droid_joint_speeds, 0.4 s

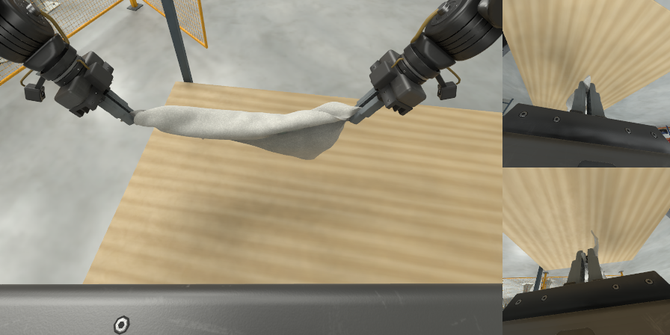R joints 108 50 -103 113 -61 22 69, 491 -223 289, 0 45 -89, -100 0 0, 7. L joints 105 54 -98 112 -66 23 64, 489 257 288, 0 -45 -89, 100 0 0, 5. Torso joints 794. Base. Head 0 58. Camera 119 0 675, 53 0 -85, 0 -100 0

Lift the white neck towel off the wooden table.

[0.00, 0.05, 0.00, -0.03, 0.00, 0.06, -0.08, 0.93, 0.00, 0.06, 0.01, -0.03, 0.01, 0.05, -0.06, 1.00, 0.000, 0.000, 0.000, 0.000, 0.00, 0.00]
